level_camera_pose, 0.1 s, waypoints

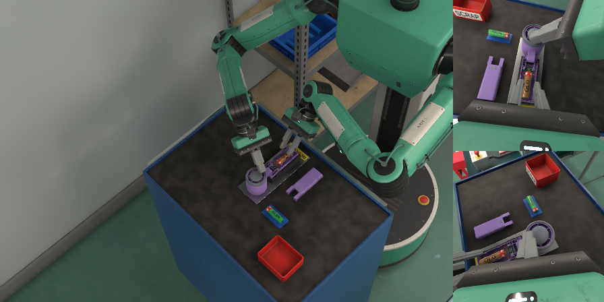R -29 1734 1040, 27 76 -59, -89 -3 -45, 0. L 55 1743 1116, -46 77 -43, -68 0 74, 22. Camera 2788, -7 84 54, 100 8 0
R493934510527576441411497455000 L514936529454577457432500574022

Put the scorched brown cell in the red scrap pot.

R494938511529578445412500453000 L514936529453577457432500574022
